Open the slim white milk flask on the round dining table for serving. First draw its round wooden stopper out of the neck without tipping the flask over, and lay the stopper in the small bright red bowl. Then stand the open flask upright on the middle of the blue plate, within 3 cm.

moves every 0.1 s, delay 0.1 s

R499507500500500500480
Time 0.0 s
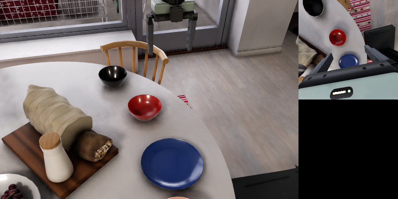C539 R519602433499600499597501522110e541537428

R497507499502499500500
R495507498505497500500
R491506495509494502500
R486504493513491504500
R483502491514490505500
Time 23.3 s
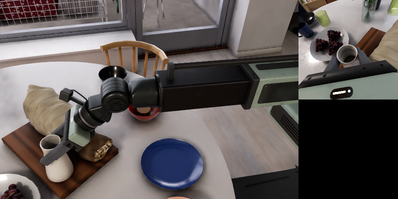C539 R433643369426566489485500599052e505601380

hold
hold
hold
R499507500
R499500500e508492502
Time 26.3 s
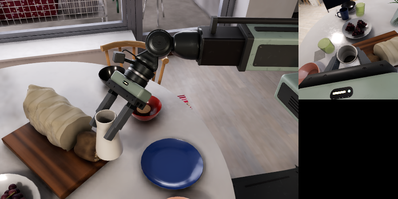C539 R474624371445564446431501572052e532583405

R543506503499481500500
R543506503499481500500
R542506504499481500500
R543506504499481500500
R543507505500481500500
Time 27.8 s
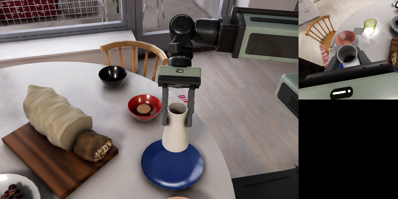C539 R521623375492562422401501511052e548583422

hold
hold
R499507500
R499512500e509507502
R499520500e509515503
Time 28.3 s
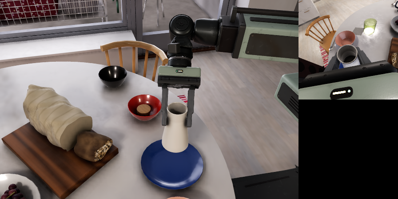C539 R520623375492562422401501511052e548583422

R499528500e510520502
R500533500e509522500
R500534500e509522500
R499533500e509522501
R499532501e508522501
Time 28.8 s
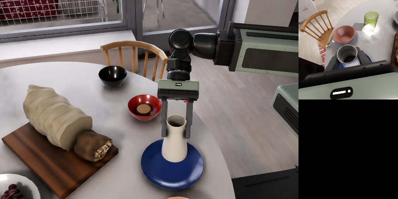C539 R521635375492563423401501511052e548593422

R499531501e509522502
R499529500e509522503
R499523500e509521504
Re509511503
R500508500
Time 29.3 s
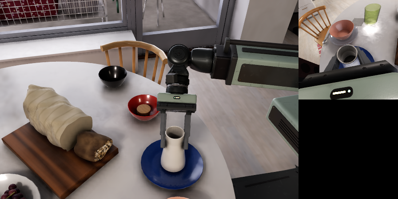C539 R520646375492562422401501511052e548605422

hold
hold
hold
R499509499501500500500
R499512498503500500500
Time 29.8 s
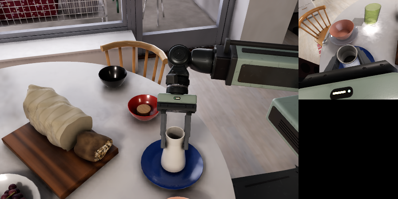C539 R521646375492563422401501511052e549606422

R499512498503500499500
R499512498502500499528
hold
hold
hold
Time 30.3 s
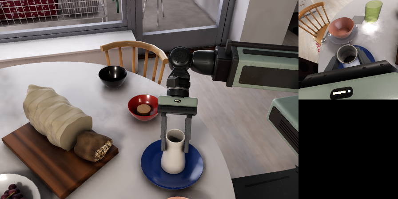C539 R521648374491566425401500511067e549606420

R500506499500500499500
hold
hold
hold
R499506500
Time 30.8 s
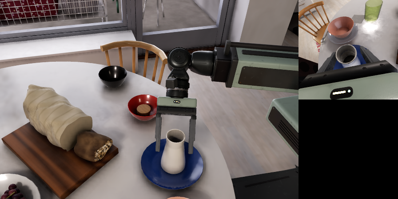C539 R520649374492566425401501511080e548606420

hold
R499502500e508495502
R499495500e508488501
R499487500e509482502
R499481500e509478503
R500478500e509477504
R500478500e509478504
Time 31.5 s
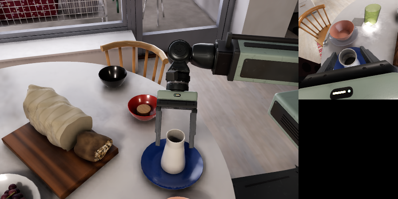C539 R520641374492565425401501511080e548599420

R499481500e509478503
R499482500e508478502
R499482499e509478502
R499484499e509478501
R499489500e509479499
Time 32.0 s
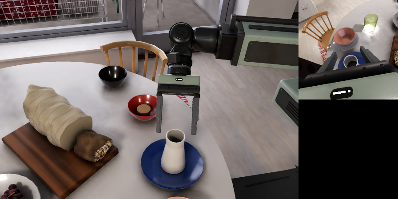C539 R521628374492564424401501511080e548587420

R499497500
hold
hold
hold
hold
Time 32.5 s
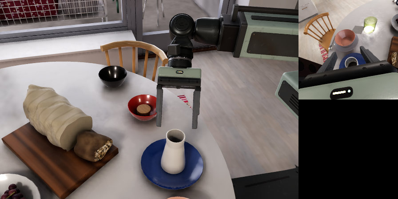C539 R520624374492566425401501511080e548581420

hold
hold
hold
hold
hold
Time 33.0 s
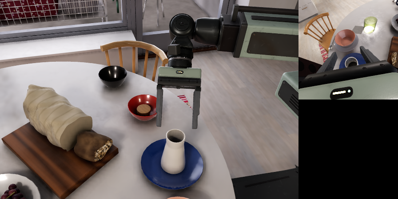C539 R520624374492565425401501511080e548581420

hold
hold
hold
hold
hold
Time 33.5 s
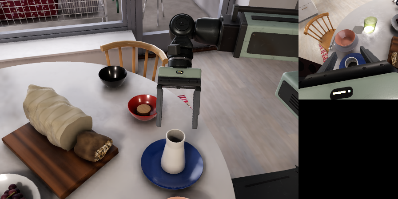C539 R520624374492565425401501511080e548581420

done
